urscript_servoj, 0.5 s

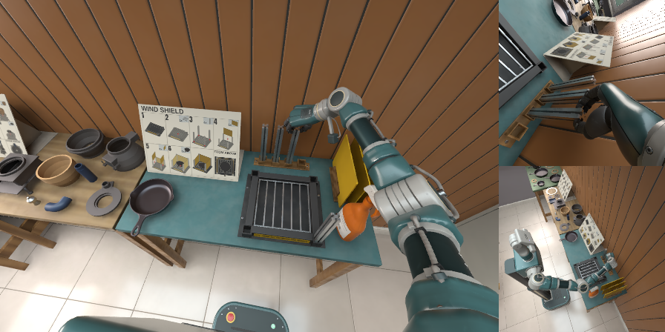R joints 61 20 -49 51 82 -62 -88, 732 -71 1025, 44 1 -90, -3 100 -1, 18, tips 15 30 124, 23 63 125, 6 63 125, -10 40 62, -21 40 55. Torso joints 846. Base. Camera 129 9 1560, 60 10 -79, 17 -99 0
servoj([1.0713, 0.3453, -0.8537, 0.8816, 1.4260, -1.0797, -1.5441])
rq_move(208)
set_thumb([0.015, 0.030, 0.124])
set_index([0.023, 0.063, 0.125])
set_middle([0.006, 0.063, 0.125])
set_ring([-0.010, 0.040, 0.062])
set_little([-0.021, 0.040, 0.055])
set_torso([0.846])
set_base([0.000, 0.000, 0.0000])

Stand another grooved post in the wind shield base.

servoj([1.1079, 0.3740, -0.8927, 0.9290, 1.4530, -1.0926, -1.4924])
rq_move(248)
set_thumb([0.018, 0.056, 0.113])
set_index([0.021, 0.049, 0.120])
set_middle([0.005, 0.049, 0.119])
set_ring([-0.010, 0.041, 0.057])
set_little([-0.021, 0.040, 0.053])
set_torso([0.845])
